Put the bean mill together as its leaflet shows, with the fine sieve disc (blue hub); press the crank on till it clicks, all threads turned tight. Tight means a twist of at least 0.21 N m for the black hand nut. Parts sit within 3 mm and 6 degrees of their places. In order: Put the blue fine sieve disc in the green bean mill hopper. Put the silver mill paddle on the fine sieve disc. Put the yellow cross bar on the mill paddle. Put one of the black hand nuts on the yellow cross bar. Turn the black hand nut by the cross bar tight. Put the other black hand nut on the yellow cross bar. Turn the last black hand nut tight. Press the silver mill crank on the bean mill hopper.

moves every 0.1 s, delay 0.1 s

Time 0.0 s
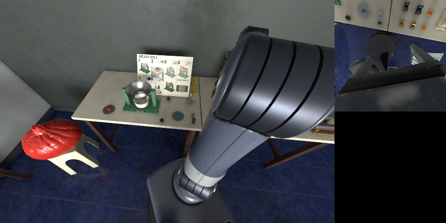C552 R568603352500600501593500536110e532527277

hold
B503502496
B511507484
B523514469
B534520455
B542525443
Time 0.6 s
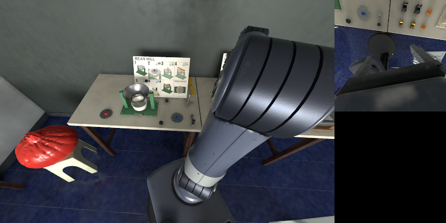C552 R568603352500600501593500536110e533527276

B548528434
B552529429
B552529429
B550528432
B545526439
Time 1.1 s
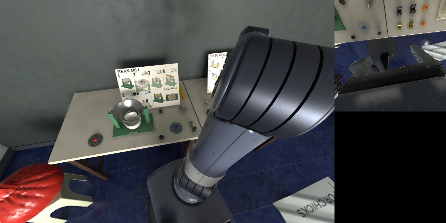C552 R569603352500600501593500536110e534527275

B536522450
B527516463
B515509479
hold
hold
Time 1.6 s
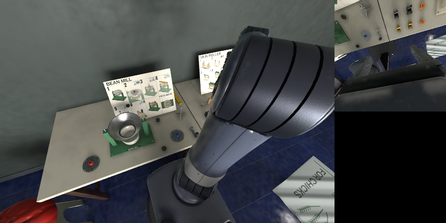C553 R569603351500600501593500536110e533527276

hold
hold
R493512502499500500460
R487526503499499500460
R480535503499498500460
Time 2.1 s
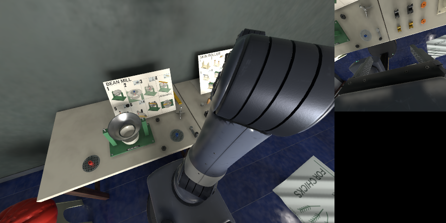C552 R567606352500600500593500536105e532527277

R475540502500497500460
R472541501500496500460
R470540499500496500460
R468538497501496500500
R467537495501496500500
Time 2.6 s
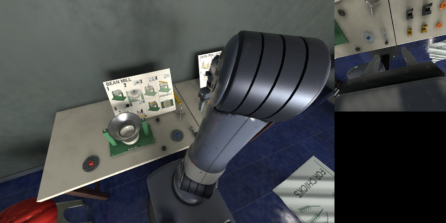C552 R552628352500600499591500542060e533527282

R467537494500496500500
R467536494500496501500
R467536493500496501500
R467537491501496500500
R469539491501496500500
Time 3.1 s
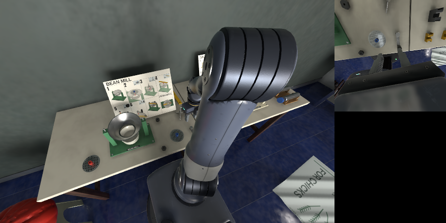C552 R532650349501600500587499549042e530529292

R471540492500496501500
R475540494500497501500
R480539495
R488532497500499501500
R494524499
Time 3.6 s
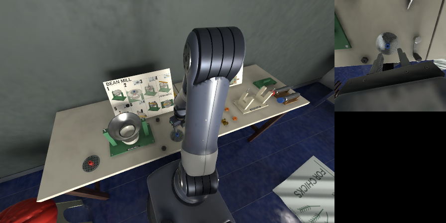C552 R520671345500600500585500553042e525536311

R498512500
hold
hold
hold
R500500500
R500505499
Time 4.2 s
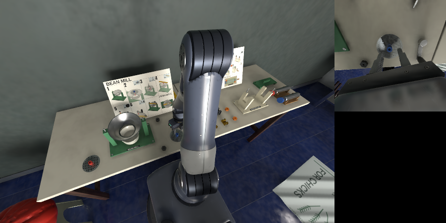C552 R520674345500600500585500553042e524537314

R499514498
R499519497
R499519498
R500517499
R500514500
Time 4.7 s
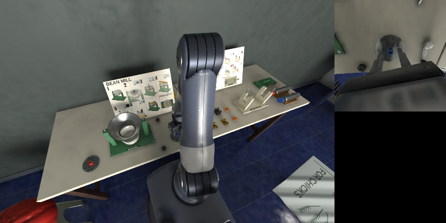C552 R519682345500600500585500553042e523543323

R500510500501500500460
R500505499500500500460
R500502499500500500463
hold
hold
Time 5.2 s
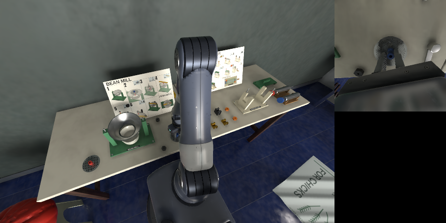C552 R519686345500600500585500553019e522545326

hold
hold
R500484499
R498468498
R493456494500499500500
R487452489
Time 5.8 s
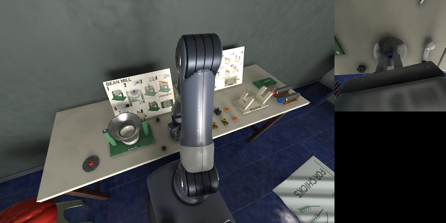C552 R519680344500600500585500553018e523540319

R480452485500499500500
R474457484500499500500
R469460483
R465463483
R461467484500499500500
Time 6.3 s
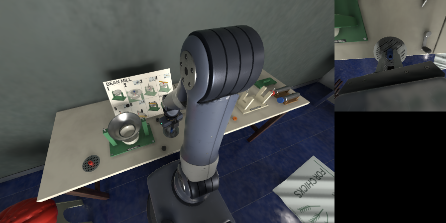C552 R505654336500600500584499554018e524528285

R458470486
R455474489499499501500
R452477493499499501500
R449483498
R447488502500499501500
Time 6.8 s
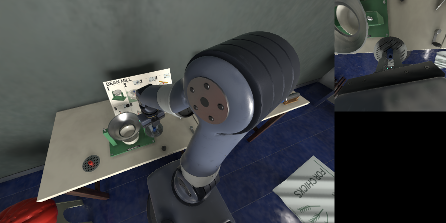C552 R484640330501600500583499556018e524527279

R447495508
R448501514500499500500
R452509519500499500500
R458516521500499501500
R470519516500499501500
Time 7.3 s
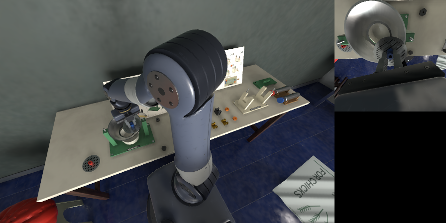C552 R456638334501600500582499557018e509531289

R481517510
R492510504
hold
hold
hold
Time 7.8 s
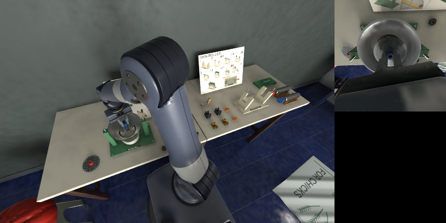C552 R447645339500600500582500558018e499535296

hold
hold
R502499500
hold
R502499500
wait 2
R501499500
R500506499
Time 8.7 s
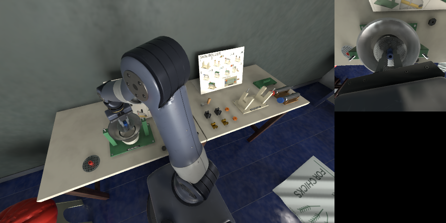C552 R447645339500600500582500558018e500535296

R500519497
R499526496
R499524497
R500518498
R501514499
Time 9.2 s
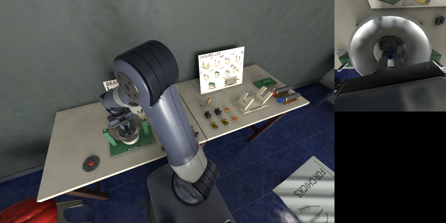C552 R447656337501600500582500558018e495538299

R501509499
hold
hold
R501500500500500500510
R501500500500500500509
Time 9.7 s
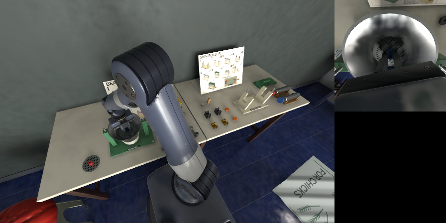C552 R446659337500600500582500558024e493540301

R501500500
hold
R501497500500500500509
R502485501
R503471502
R509462508
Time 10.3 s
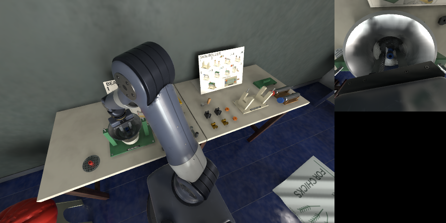C552 R447657338500600500582500558036e494539300

R517460515
R528465521500501500500
R535472524
R542480524500501500500
R545487523500501500500
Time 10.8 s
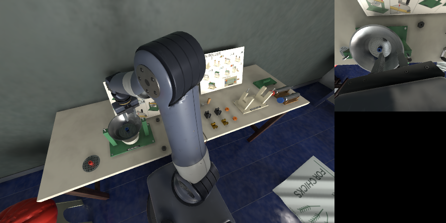C552 R457638346500600500582500557036e507533295

R547494523
R548500522500501499500
R548505521
R548509521500501499500
R546512521500501500500
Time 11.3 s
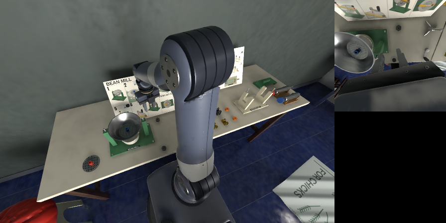C552 R484636360500600500583500556036e517531298

R546515521500501500500
R546518520
R545520521500501499500
R543522522
R540523523501501500500
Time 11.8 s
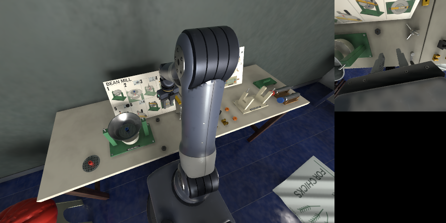C552 R509645372500600499584501554036e523535309

R537524523501501500500
R533523523
R526519520
R518514514
R508508507
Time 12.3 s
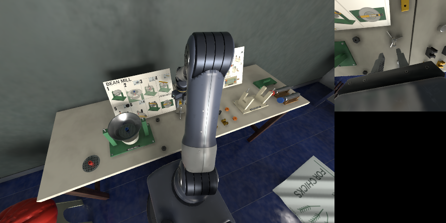C552 R525656383499600500585501553036e528541320

hold
hold
R500499499
hold
hold
hold
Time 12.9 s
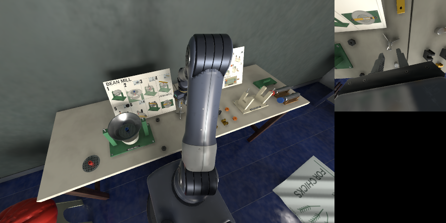C552 R527658385500600500585500553036e529542322

R499499499
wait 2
R501500499
hold
R500505500
R499516502500501500500
R499523503
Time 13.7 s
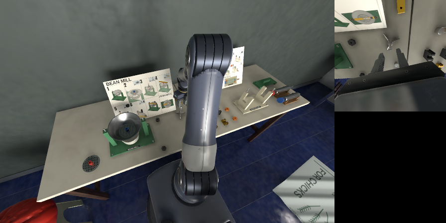C552 R527660385500600500585500553036e529544324

R500523502
R500522500
R500521499
R500515500500500500464
R500507500
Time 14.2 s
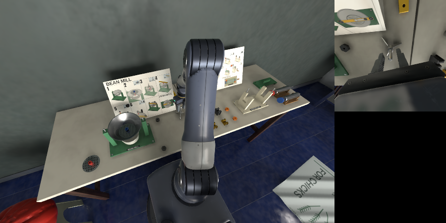C552 R527672385500600500585500553036e528549331

hold
hold
hold
hold
hold
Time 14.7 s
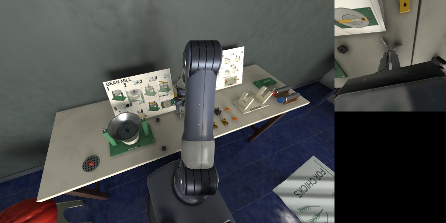C552 R526673386500600500585500553009e528549332

hold
R500484499
R498467498
R493454496501501500500
R486450494500502500500
R479451490
R473454488500502500500
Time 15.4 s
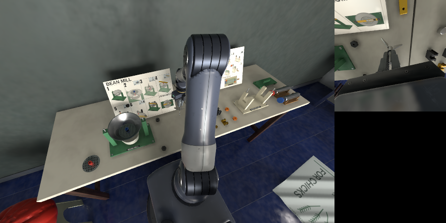C552 R523656384500600500586500551009e527541321

R468459485500502500500
R465463483500502500500
R462466481
R460469479500502500500
R459473478
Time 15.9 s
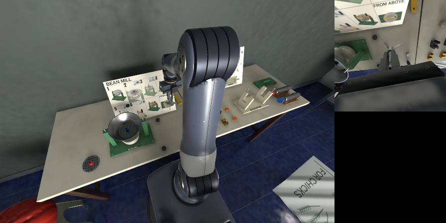C552 R503633375500600500587499549009e521532302

R458476477499502500500
R456479475499502501500
R456482473500502501500
R456486472
R456489471500502500500
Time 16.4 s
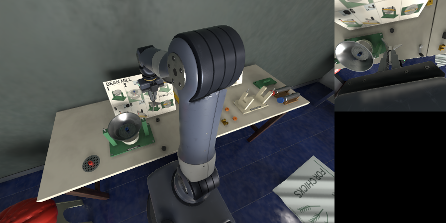C552 R480621361500600500589500545009e517530292

R456494469
R458500468500502501500
R460509468500502501500
R462517469
R467527474500501500500
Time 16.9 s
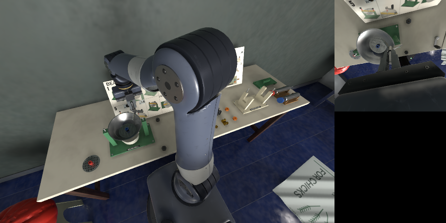C552 R457622344500600500591499542009e511530289

R475533482500502501500
R483532490
R490524497
R496513500
R500504500
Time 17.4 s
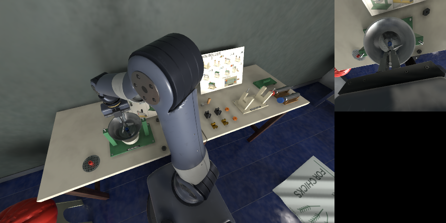C552 R446636337500600500591500541009e503533293

R501500499500500500500
hold
R501500500
R502506500
R502513499
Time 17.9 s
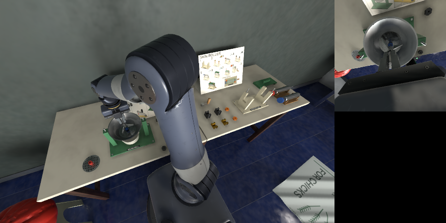C552 R446637337500600500591500541009e503533293

R501514499
R501512500
R501510500
R501508500
R501504499
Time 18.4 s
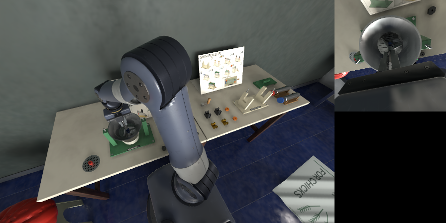C552 R446645337500600500591500540009e500535296

hold
hold
R501501500500500500510
R501501500500500500509
R501500500
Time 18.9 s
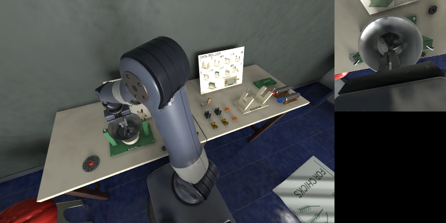C552 R446645337500600500591500540016e499535296

hold
R501490500500500500540
R501476500500500500540
R503466501500500500540
R507463502500500500540
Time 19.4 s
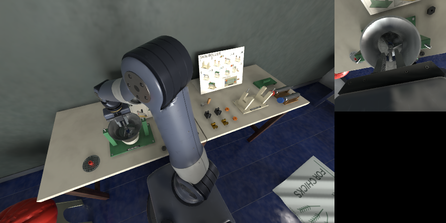C552 R446641337500600500591500540031e501534294

R516465507500500500540
R528467513500500500539
R539471519
R544476522
R546481525
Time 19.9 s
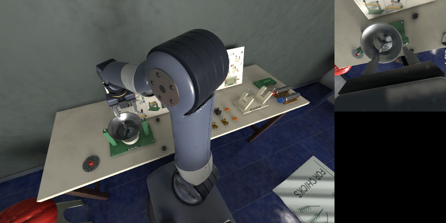C552 R460621344500600500591500541080e515529287

R547484528
R547488531
R546491532
R545493533499500499500
R545496535
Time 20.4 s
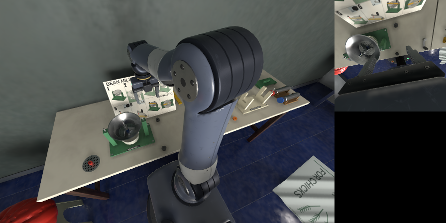C552 R482615358500600500591500541088e521528288

R543499537
R542501538
R541504540
R539507541
R537510542
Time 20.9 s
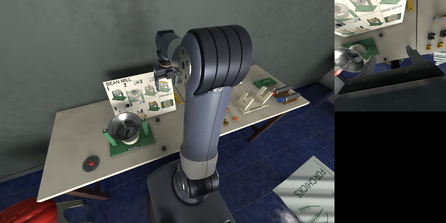C552 R506614380500600499591500541088e524532303

R535512543
R532516544501500500500
R529520545
R526524545
R522528544
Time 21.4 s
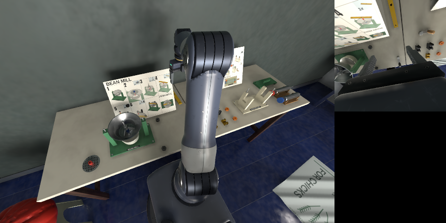C552 R524622404500600500591500541088e528544325

R518532543
R512536541
R508541539
R503545536
R498547531501499500500
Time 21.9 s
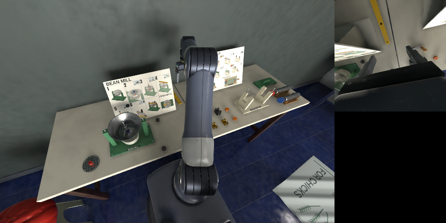C553 R531641426500600499591500541088e531565346

R493550526
R489551520
R485551516
R485545511
R488536506
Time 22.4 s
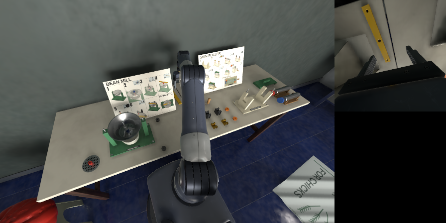C553 R527665437500600500591500542088e529584356

R492521502
R496509500500500500500
hold
hold
hold
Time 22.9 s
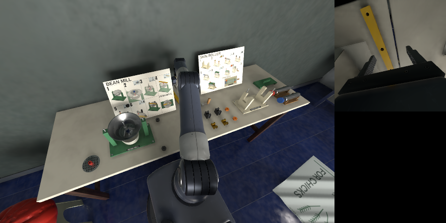C553 R524676439500600500591500541088e527592358

R498511501
R496523503
R497526502
R499520501501500500460
R500512499501500500460
R500504499500500500460
